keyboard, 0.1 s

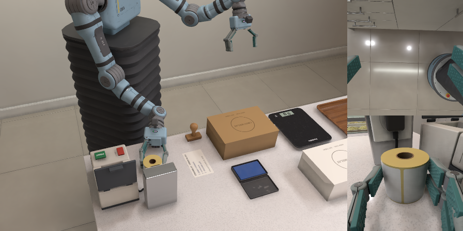R -70 860 820, -3 12 -99, -100 1 3, 64. L 312 696 1359, 13 91 -39, -93 -2 -36, 120. Camera 1780, 0 62 78, 100 0 0

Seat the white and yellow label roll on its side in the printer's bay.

R> r4 x10
